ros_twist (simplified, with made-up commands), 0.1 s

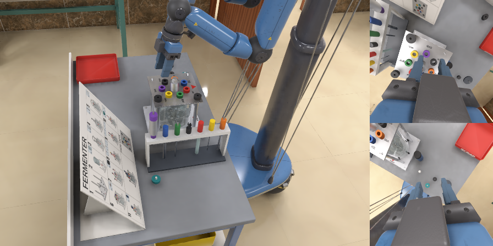R 429 -16 278, 23 35 -91, 84 -54 0, 50. L 448 287 260, 20 12 -97, 52 -85 0, 40. Base. Camera 358 1218 959, -1 -70 -72, -100 -6 7

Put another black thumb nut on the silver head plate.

right_twist: {linear: {x: 0.000, y: 0.000, z: 0.000}, angular: {x: 0.00, y: 0.00, z: 0.00}}
right_gripper: {position: 0.050}
left_twist: {linear: {x: 0.223, y: -0.086, z: 0.005}, angular: {x: 0.07, y: -0.08, z: -0.11}}
left_gripper: {position: 0.040}
cmd_vel: {linear: {x: 0.000, y: 0.000}, angular: {z: 0.00}}
